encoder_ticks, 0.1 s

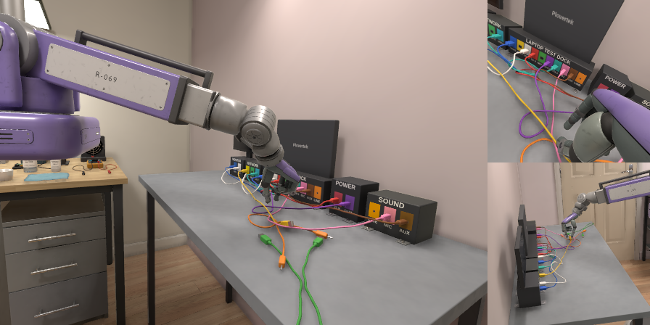R joints 25 75 37 40 -58 -50, 597 -116 60, -6 27 -96, 97 23 0, 1, tips 15 33 122, 16 62 122, 6 37 87, -9 31 79, -18 32 70. Torso joints 682. Base. Camera 285 -716 248, 35 93 -14, 94 -34 5
2331,2902,37,2503,1386,1484,1,15,33,122,16,62,122,6,37,87,-9,31,79,-18,32,70,682,0,0,2048

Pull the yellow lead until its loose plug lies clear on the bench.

2325,2899,35,2501,1395,1492,1,15,34,122,15,66,122,6,37,87,-9,31,78,-18,32,71,682,0,0,2048
